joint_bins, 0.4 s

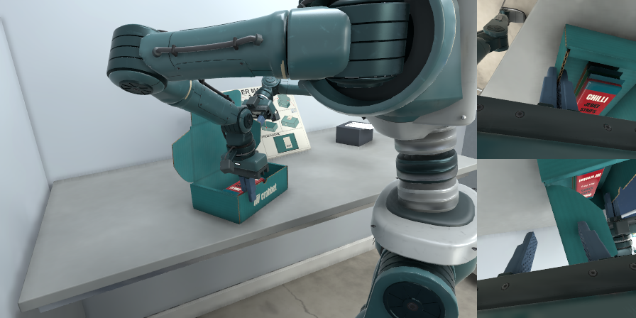R joints 43 48 -42 84 109 -74 -68, 505 -191 164, 5 79 -61, -100 8 3, 60. L joints 91 19 -121 107 82 -52 -4, 360 19 57, -2 -15 -99, 100 -8 -1, 3. Torso joints 493. Base. Camera -53 646 421, 54 -77 -33, -83 -56 -7

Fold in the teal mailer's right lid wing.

132 119 125 125 123 130 132 77 128 127 128 128 128 127 128 0 128 128 128 128
